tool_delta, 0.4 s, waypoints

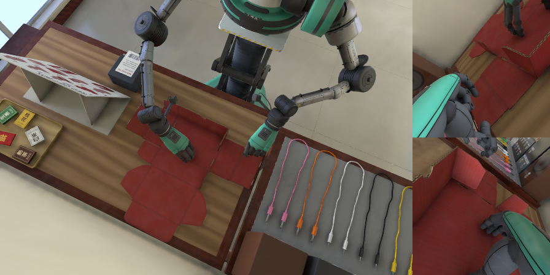R -69 959 301, 1 100 -1, 82 -1 -57, 88, tips 14 -7 124, 20 97 126, 3 95 124, -12 97 122, -28 96 106. L 208 923 282, -1 99 -15, 65 12 75, 29, tips 16 -16 107, 16 -78 108, 6 -43 74, -10 -41 66, -22 -39 59. Base. Camera 975, 3 94 34, 100 -3 0

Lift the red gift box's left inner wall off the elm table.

R503498515502502499496t501505501i501499500m501502502r500500500l500501499 L485502560491511498499t500500499i500500500m500500501r500500500l500500501 B500500500
